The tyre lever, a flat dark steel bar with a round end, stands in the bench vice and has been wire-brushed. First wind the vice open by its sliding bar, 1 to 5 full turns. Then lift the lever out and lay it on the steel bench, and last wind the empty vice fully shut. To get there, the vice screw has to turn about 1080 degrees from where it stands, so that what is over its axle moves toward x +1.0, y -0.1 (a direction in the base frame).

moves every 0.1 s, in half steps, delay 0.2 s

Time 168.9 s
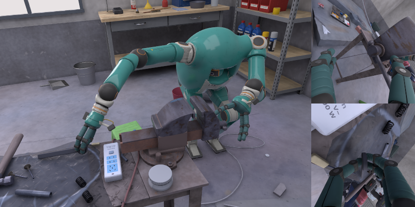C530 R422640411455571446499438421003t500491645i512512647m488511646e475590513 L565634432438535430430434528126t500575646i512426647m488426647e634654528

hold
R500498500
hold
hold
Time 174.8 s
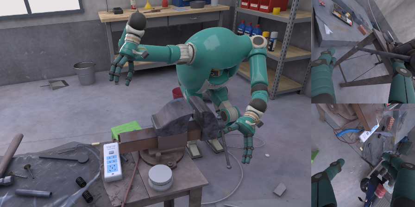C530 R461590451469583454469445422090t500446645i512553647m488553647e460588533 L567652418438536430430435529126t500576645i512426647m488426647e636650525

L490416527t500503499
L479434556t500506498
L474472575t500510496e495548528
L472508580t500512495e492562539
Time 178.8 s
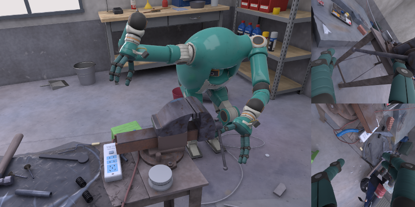C530 R461590451469583454469445422090t500446645i512553647m488553647e460588533 L564651417438535430430435529126t500576645i512426647m488426647e637647523

L490414522
L478430554t500506498e503520510
L474466575t500510497e500548525
L470502581t500512496e498562533
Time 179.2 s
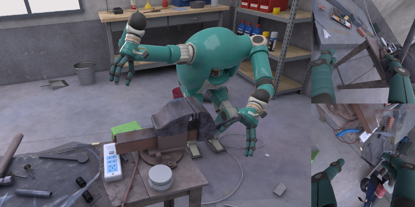C530 R461590451469583454469446422090t500446645i512553647m488553647e460588533 L565637416439535429430435528122t500565649i512426647m488426647e638638518

L476536571t500511496e500564537
L486558552e501558538
L492572530t500500499e502548536
L495580512t500497501e502538529
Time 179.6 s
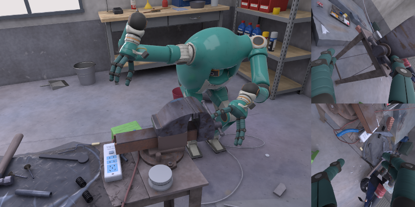C530 R461590451469583454469446422090t500446645i512553647m488553647e460588533 L561638430438535429430434528126t500576645i512426647m488426647e638650525

L504576486t500496501e502518512
L509564467t500496502
L511542459
L510524457
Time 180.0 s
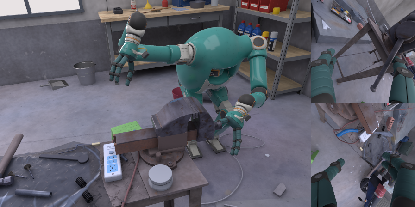C530 R461590451469583454469446422090t500446645i512553647m488553647e460588533 L560653432438535430430434528126t500577644i512426647m488426647e639658530

L509512463t500497501
L507506473
L504502484t500497501
Lt500495502
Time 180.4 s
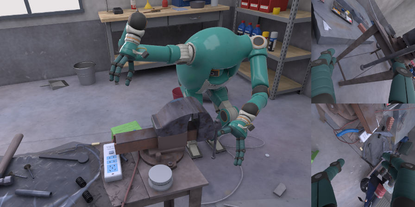C530 R461590451469583454469445422090t500446645i512553647m488553647e460588533 L562660424438535430430434529126t500576645i512426647m488426647e639654527

Lt500493503
Lt500492504
L505498497
L518498511t500491504
L535496526t500491504
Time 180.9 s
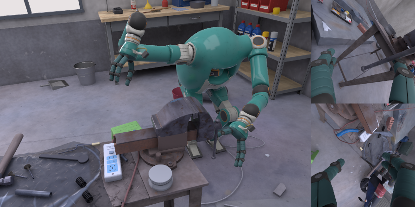C530 R461590452469583454469445422090t500446645i512553647m488553647e460588533 L562660423437534430430435530126t500579644i512426647m488426647e639652526

L559492538t500491503
L574484545
L579474549t500502499
L582466547t500506498e565528530
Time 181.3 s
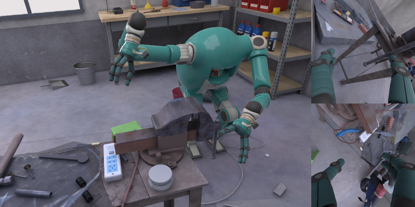C530 R461590451469583454469446422090t500446645i512553647m488553647e460588533 L567660426438535430430435529126t500573647i512426647m488426647e645658530

L576462544e558518525
L564462540500502500500e550510520
L547466531
L533476522
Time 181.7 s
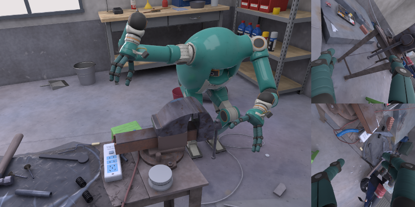C530 R461590451469583454469446422090t500446645i512553647m488553647e460588533 L584654436439535429430434528126t500573647i512426647m488426647e659664536

L516486512
L506494503
hold
L500500500
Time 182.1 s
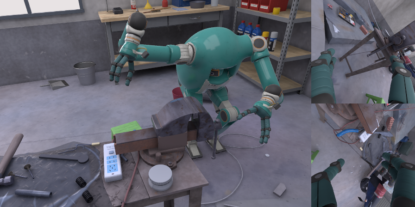C530 R461590451469583454469446422090t500446645i512553647m488553647e460588533 L593648442438535430430434529126t500575646i512426647m488426647e665665538

hold
hold
hold
hold
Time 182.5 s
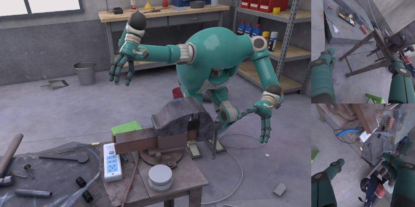C530 R461590451469583454469446422090t500446645i512553647m488553647e460588533 L594647442438535430431434529126t500575646i512426647m488426647e665665538

hold
hold
hold
hold
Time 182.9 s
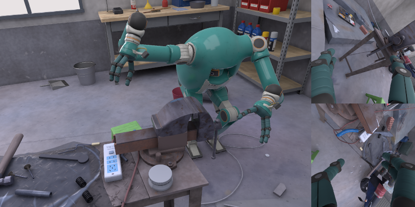C530 R461590451469583454469446422090t500446645i512553647m488553647e460588533 L594647442438535430431434529126t500575646i512426647m488426647e665665538

hold
hold
hold
hold
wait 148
done
